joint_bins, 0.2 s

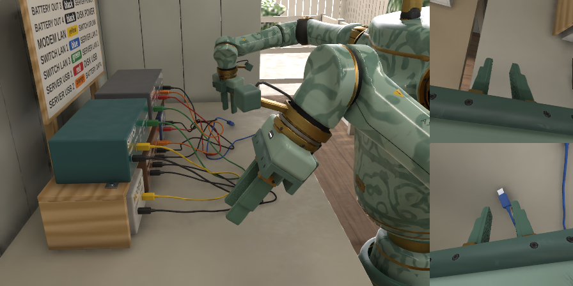R joints 111 76 -109 99 -129 106 -51, 454 -485 894, -6 -15 -99, -67 74 -7, 33. L joints 34 73 3 127 107 -112 71, 481 402 1042, 58 0 -81, 1 -100 0, 29. Torso joints 258. Base. Camera 506 859 1324, 0 -92 -39, -100 1 -2

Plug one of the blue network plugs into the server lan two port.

127 137 130 138 130 112 97 75 128 128 128 128 128 128 128 67 128 128 128 128
